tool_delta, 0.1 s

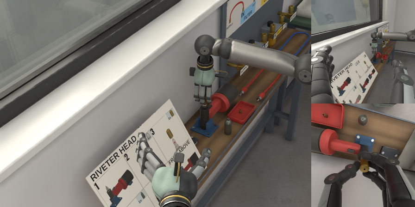R 116 971 1229, -1 100 0, -32 0 -95, 13, tips 0 -14 144, 23 5 143, 0 18 147, -23 4 143. L -9 643 635, 1 7 100, 98 21 -2, 126, tips 0 76 145, 23 -74 147, 0 -74 147, -23 -74 147. Base. Camera 1127, -5 62 78, 100 8 0

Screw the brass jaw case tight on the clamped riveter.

R500501501500500555487t500511495i500502501m500485495r500502501 L500500500500500500500 B500500500
